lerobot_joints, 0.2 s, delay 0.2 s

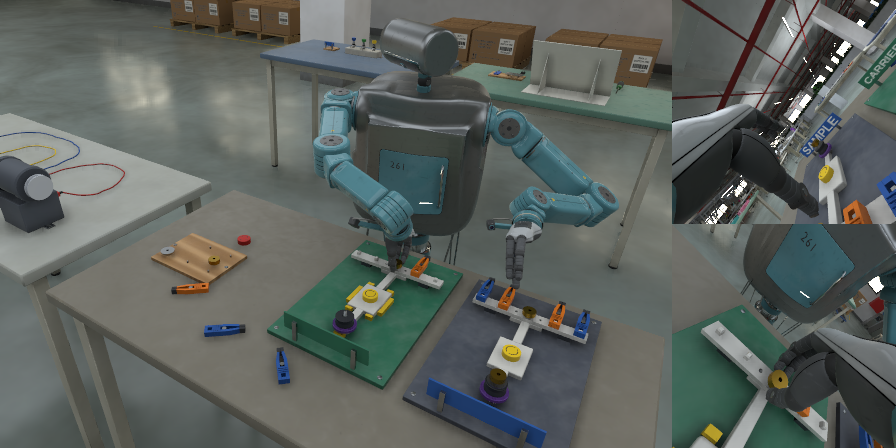R joints 95 -8 -89 42 118 -104 -115, 475 29 49, 0 0 -100, -98 20 0, 24, tips 15 27 125, 24 67 125, 7 66 125. L joints 26 57 -22 130 1 -51 48, 571 290 131, 70 8 -71, -71 19 -68, 96, tips 15 12 123, 21 -106 124, 4 -106 125. Torso joints 242. Base. Camera 1479 175 748, -82 -25 -51, -30 95 2
{"right_j1.pos": 94.9, "right_j2.pos": -7.7, "right_j3.pos": -88.8, "right_j4.pos": 42.4, "right_j5.pos": 117.6, "right_j6.pos": -104.3, "right_j7.pos": -114.9, "right_grip.pos": 25, "right_thumb_x.pos": 15.0, "right_thumb_y.pos": 27.3, "right_thumb_z.pos": 124.6, "right_index_x.pos": 24.1, "right_index_y.pos": 67.0, "right_index_z.pos": 125.2, "right_middle_x.pos": 6.8, "right_middle_y.pos": 66.3, "right_middle_z.pos": 124.9, "left_j1.pos": 26.4, "left_j2.pos": 57.3, "left_j3.pos": -22.2, "left_j4.pos": 130.1, "left_j5.pos": 0.5, "left_j6.pos": -50.8, "left_j7.pos": 48.3, "left_grip.pos": 100, "left_thumb_x.pos": 15.2, "left_thumb_y.pos": 12.0, "left_thumb_z.pos": 123.1, "left_index_x.pos": 21.2, "left_index_y.pos": -105.7, "left_index_z.pos": 124.2, "left_middle_x.pos": 4.1, "left_middle_y.pos": -106.2, "left_middle_z.pos": 125.3, "t1.pos": 241.8, "forward.pos": 0.0, "left.pos": 0.0, "turn_left.pos": 0.0}

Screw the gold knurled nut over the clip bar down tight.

{"right_j1.pos": 94.8, "right_j2.pos": -6.9, "right_j3.pos": -88.6, "right_j4.pos": 43.5, "right_j5.pos": 117.6, "right_j6.pos": -103.3, "right_j7.pos": -113.3, "right_grip.pos": 19, "right_thumb_x.pos": 15.0, "right_thumb_y.pos": 32.9, "right_thumb_z.pos": 123.6, "right_index_x.pos": 23.2, "right_index_y.pos": 64.7, "right_index_z.pos": 125.4, "right_middle_x.pos": 6.8, "right_middle_y.pos": 63.9, "right_middle_z.pos": 125.3, "left_j1.pos": 26.5, "left_j2.pos": 57.3, "left_j3.pos": -22.3, "left_j4.pos": 130.1, "left_j5.pos": 0.5, "left_j6.pos": -50.8, "left_j7.pos": 48.3, "left_grip.pos": 100, "left_thumb_x.pos": 15.1, "left_thumb_y.pos": 11.9, "left_thumb_z.pos": 123.1, "left_index_x.pos": 21.2, "left_index_y.pos": -105.6, "left_index_z.pos": 124.3, "left_middle_x.pos": 4.1, "left_middle_y.pos": -106.1, "left_middle_z.pos": 125.3, "t1.pos": 241.8, "forward.pos": 0.0, "left.pos": 0.0, "turn_left.pos": 0.0}
